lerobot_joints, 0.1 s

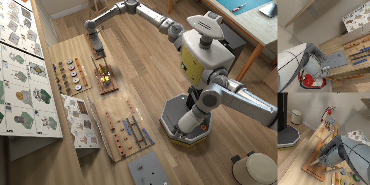R joints 79 87 -83 80 140 -77 -83, 583 -499 1034, 0 -1 -100, 7 100 -1, 3, tips 17 40 134, 26 58 135, 7 60 135, -11 44 67. L joints 46 115 -7 144 100 -81 75, 427 360 1255, 0 0 -100, -96 -26 0, 35, tips 14 -25 134, 26 -77 136, 7 -77 135, -11 -43 71. Torso joints 725. Base. Camera 659 554 2061, -15 -50 -85, -90 42 -8
{"right_j1.pos": 79.3, "right_j2.pos": 86.6, "right_j3.pos": -82.6, "right_j4.pos": 79.8, "right_j5.pos": 140.2, "right_j6.pos": -77.2, "right_j7.pos": -83.2, "right_grip.pos": 3, "right_thumb_x.pos": 16.8, "right_thumb_y.pos": 40.0, "right_thumb_z.pos": 134.3, "right_index_x.pos": 25.8, "right_index_y.pos": 58.3, "right_index_z.pos": 135.3, "right_middle_x.pos": 6.8, "right_middle_y.pos": 60.2, "right_middle_z.pos": 135.0, "right_ring_x.pos": -10.9, "right_ring_y.pos": 43.6, "right_ring_z.pos": 67.2, "left_j1.pos": 45.7, "left_j2.pos": 114.9, "left_j3.pos": -7.2, "left_j4.pos": 144.0, "left_j5.pos": 99.7, "left_j6.pos": -81.5, "left_j7.pos": 74.9, "left_grip.pos": 34, "left_thumb_x.pos": 14.4, "left_thumb_y.pos": -25.1, "left_thumb_z.pos": 134.3, "left_index_x.pos": 25.8, "left_index_y.pos": -76.8, "left_index_z.pos": 135.7, "left_middle_x.pos": 7.3, "left_middle_y.pos": -76.7, "left_middle_z.pos": 135.2, "left_ring_x.pos": -10.7, "left_ring_y.pos": -43.4, "left_ring_z.pos": 71.2, "t1.pos": 725.1, "forward.pos": 0.0, "left.pos": 0.0, "turn_left.pos": 0.0}

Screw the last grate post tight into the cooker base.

{"right_j1.pos": 81.3, "right_j2.pos": 94.6, "right_j3.pos": -87.5, "right_j4.pos": 93.2, "right_j5.pos": 135.1, "right_j6.pos": -55.7, "right_j7.pos": -56.7, "right_grip.pos": 0, "right_thumb_x.pos": 17.8, "right_thumb_y.pos": 51.3, "right_thumb_z.pos": 130.8, "right_index_x.pos": 24.1, "right_index_y.pos": 51.9, "right_index_z.pos": 132.8, "right_middle_x.pos": 6.3, "right_middle_y.pos": 55.6, "right_middle_z.pos": 132.9, "right_ring_x.pos": -10.9, "right_ring_y.pos": 44.1, "right_ring_z.pos": 64.2, "left_j1.pos": 45.7, "left_j2.pos": 114.9, "left_j3.pos": -7.2, "left_j4.pos": 144.0, "left_j5.pos": 99.6, "left_j6.pos": -81.5, "left_j7.pos": 74.9, "left_grip.pos": 34, "left_thumb_x.pos": 13.8, "left_thumb_y.pos": -25.1, "left_thumb_z.pos": 134.3, "left_index_x.pos": 25.8, "left_index_y.pos": -75.9, "left_index_z.pos": 135.6, "left_middle_x.pos": 7.3, "left_middle_y.pos": -76.8, "left_middle_z.pos": 135.1, "left_ring_x.pos": -10.6, "left_ring_y.pos": -43.4, "left_ring_z.pos": 71.3, "t1.pos": 725.0, "forward.pos": 0.0, "left.pos": 0.1, "turn_left.pos": 0.0}
